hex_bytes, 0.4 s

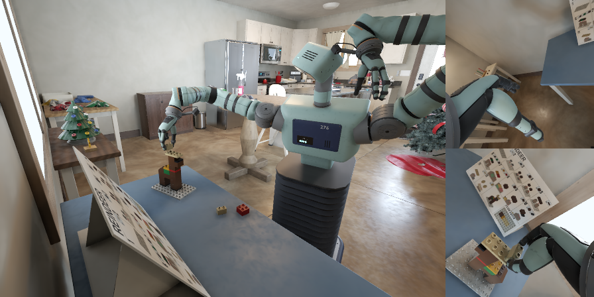R -207 269 759, -1 100 -1, -53 -1 -85, 16, tips 13 19 104, 12 58 106, 6 38 53. L 409 58 614, 0 100 0, 2 0 100, 81, tips 13 10 103, 18 -89 104, 3 -90 105. Base. Camera 1194, 0 34 94, 100 0 0

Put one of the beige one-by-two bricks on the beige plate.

8237FB8487DC7C87FDFD8800800800800800800800800800800800800800800800000800800800800800800800800800800800800
